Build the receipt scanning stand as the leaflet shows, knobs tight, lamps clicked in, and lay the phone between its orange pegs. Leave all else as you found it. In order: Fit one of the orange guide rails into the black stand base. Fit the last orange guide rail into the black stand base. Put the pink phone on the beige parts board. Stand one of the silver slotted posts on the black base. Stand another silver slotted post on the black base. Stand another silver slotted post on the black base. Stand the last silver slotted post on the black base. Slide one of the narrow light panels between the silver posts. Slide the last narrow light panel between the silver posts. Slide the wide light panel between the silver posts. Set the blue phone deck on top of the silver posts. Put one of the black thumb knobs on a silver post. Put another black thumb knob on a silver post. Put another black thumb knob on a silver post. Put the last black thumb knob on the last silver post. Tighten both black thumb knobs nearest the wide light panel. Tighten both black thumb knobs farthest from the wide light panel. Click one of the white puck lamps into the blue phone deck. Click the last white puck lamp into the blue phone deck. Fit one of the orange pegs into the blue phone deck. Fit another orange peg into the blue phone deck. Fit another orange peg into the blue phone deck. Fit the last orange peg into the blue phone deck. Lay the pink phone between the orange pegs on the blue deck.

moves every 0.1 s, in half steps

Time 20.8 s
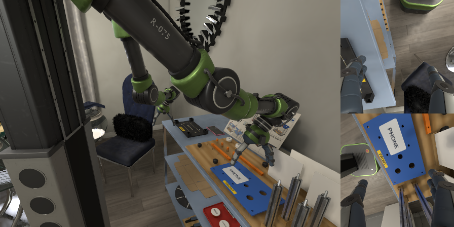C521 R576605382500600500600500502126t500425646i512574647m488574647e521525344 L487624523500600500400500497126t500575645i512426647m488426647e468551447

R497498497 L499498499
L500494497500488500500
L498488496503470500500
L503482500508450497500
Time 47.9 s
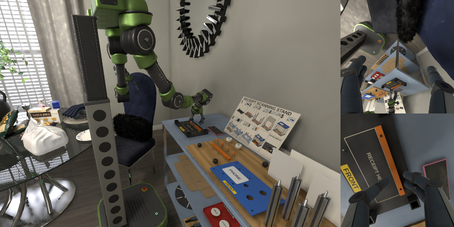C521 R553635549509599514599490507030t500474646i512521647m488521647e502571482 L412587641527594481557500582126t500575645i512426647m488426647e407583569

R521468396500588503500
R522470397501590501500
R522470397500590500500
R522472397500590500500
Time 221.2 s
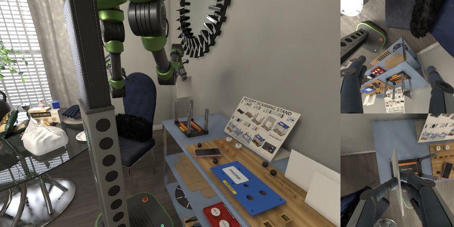C521 R528554583533594496526487404000t500494644i512509646m488509646e496537492 L404569609530594485546500589126t500575645i512426647m488426647e409565537

hold
hold
hold
hold
hold
Rt500520489m500480490
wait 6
R500498494
hold
hold
hold
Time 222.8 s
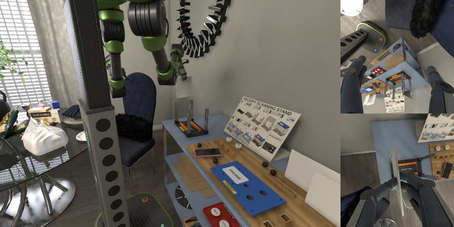C521 R528554582533594496526487404000t500494644i512509646m488509646e496537492 L404569609530594485546500589126t500575645i512426647m488426647e409565537

hold
R499502499
R497506500499498499500
R497510500
R497510500
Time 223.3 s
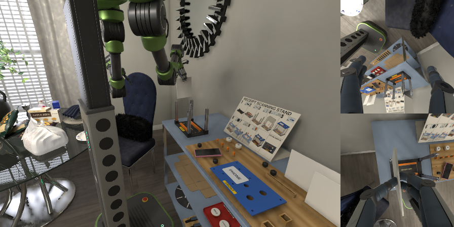C521 R528555583534594496527486405000t500494644i512509646m488509646e496537492 L404569609530594485546500589126t500575645i512426647m488426647e409565537

R499514499
R498518496
R498520496
R498518496
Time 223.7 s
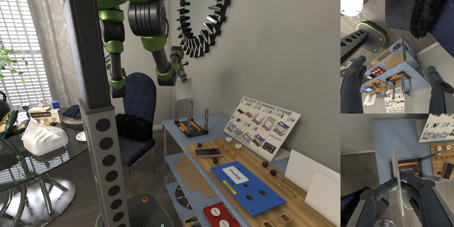C521 R528558583534594496527486405000t500494644i512509646m488509646e495537491 L404569609530594485546500589126t500575645i512426647m488426647e409565537

R500514497
R500510497
hold
hold
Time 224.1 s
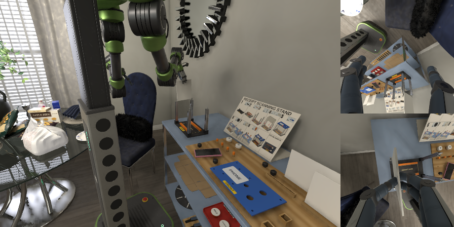C521 R528559583534594496527486405000t500494644i512509646m488509646e495538491 L404569609530594485546500589126t500575645i512426647m488426647e409565537

Ri500480489
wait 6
R497498497
R496498499
hold
